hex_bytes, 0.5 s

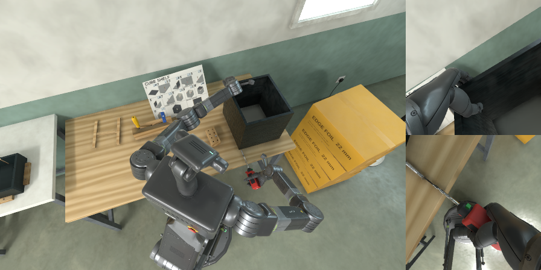R 246 1286 431, -85 50 -16, 46 86 22, 0, tips 19 38 119, 20 51 121, 6 31 98, -10 37 110, -24 47 100. L 172 1009 944, 14 96 24, 22 21 -95, 47, tips 15 -16 124, 21 -78 126, 4 -78 125, -13 -79 121, -27 -80 109. Base. Camera 2033, -1 86 51, 100 2 0

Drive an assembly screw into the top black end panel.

8527FE80A800800800FFF800800800800800800800800800800800800800800800800800800800800800825800800800800800800800800800800800800800800800800800800
